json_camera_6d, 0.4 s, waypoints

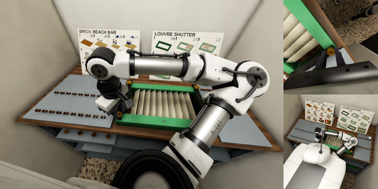R -97 77 405, 0 69 72, -50 63 -60, 27. Base. Camera 1239, 0 -70 -72
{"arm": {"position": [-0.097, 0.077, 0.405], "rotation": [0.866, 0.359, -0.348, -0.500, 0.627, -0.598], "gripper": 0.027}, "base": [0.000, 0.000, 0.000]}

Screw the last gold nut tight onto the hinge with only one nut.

{"arm": {"position": [-0.098, 0.077, 0.404], "rotation": [0.108, 0.717, -0.688, -0.994, 0.077, -0.077], "gripper": 0.015}, "base": [0.000, 0.000, 0.000]}
